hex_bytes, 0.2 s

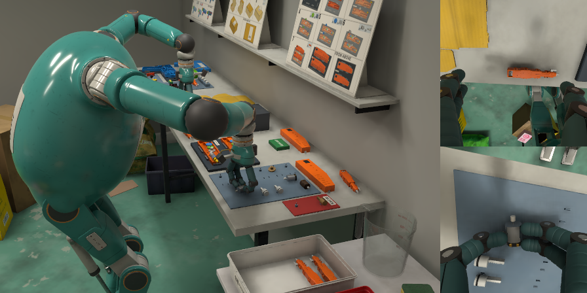R 56 653 1199, 1 100 -1, -50 2 86, 16, tips 0 -16 130, 12 17 131, -12 16 131. L -137 555 1726, -1 100 0, 30 0 -95, 126, tips 0 75 145, 12 -74 147, -12 -74 147. Base. Camera 661, -1 39 92, 100 2 0

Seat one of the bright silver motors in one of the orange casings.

800800800800800800E368007D480380080D80180080E802800800800800800800000800800800800800800800800800800800800
